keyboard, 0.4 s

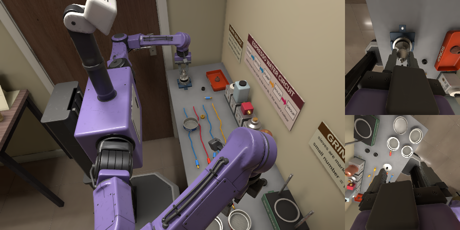R 115 566 230, 0 100 0, -69 0 -73, 94. L -1 796 1093, 0 100 0, 100 0 -5, 31. Base. Camera 888, -6 73 68, 100 9 0

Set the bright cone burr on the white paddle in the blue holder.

L> f10 x31
